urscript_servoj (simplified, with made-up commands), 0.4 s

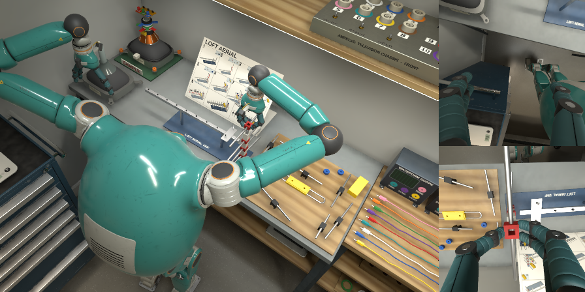R joints 98 67 -65 115 103 -94 -11, 411 -164 233, 0 2 -100, 14 99 2, 19, tips 0 -19 145, 12 17 147, -12 17 147. L joints 93 130 -51 135 -50 100 -55, 215 377 334, 0 0 -100, 0 -100 0, 126, tips 0 75 145, 12 -74 147, -12 -74 147. Torso joints 466. Base. Camera -432 -409 1186, 57 24 -78, 46 -89 6
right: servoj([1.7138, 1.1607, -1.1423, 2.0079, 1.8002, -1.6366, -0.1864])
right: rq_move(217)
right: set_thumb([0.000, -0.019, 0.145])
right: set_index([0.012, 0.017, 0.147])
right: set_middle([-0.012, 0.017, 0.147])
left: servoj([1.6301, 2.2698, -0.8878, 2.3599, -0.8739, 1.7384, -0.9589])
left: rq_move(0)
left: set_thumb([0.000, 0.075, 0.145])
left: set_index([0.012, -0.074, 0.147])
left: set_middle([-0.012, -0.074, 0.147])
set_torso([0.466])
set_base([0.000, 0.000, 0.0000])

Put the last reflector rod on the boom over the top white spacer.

right: servoj([1.6725, 1.1540, -1.1588, 2.0283, 1.7551, -1.6014, -0.1779])
right: rq_move(247)
right: set_thumb([0.000, -0.006, 0.140])
right: set_index([0.012, 0.007, 0.143])
right: set_middle([-0.012, 0.007, 0.143])
